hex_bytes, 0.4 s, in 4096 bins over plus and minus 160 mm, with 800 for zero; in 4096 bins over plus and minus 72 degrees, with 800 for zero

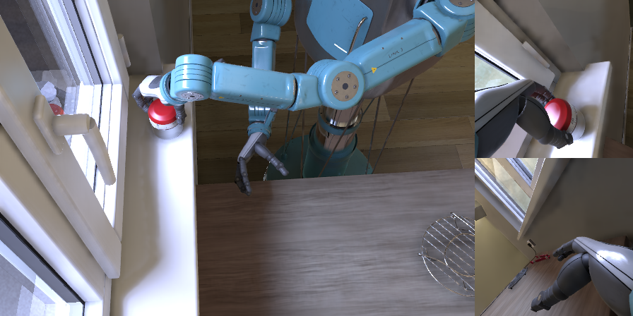R 73 1188 631, 49 9 -87, -87 0 -49, 93, tips 15 -7 124, 21 101 125, 4 101 125. L -160 925 660, 0 100 0, 86 0 -51, 66, tips 15 -4 124, 21 -85 125, 4 -84 126. Camera 2154, 0 86 51, 100 0 0

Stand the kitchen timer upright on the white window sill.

80080080080080080007A8008008008008008008008008008288407218008008002C98008607FF8027908017FF785802
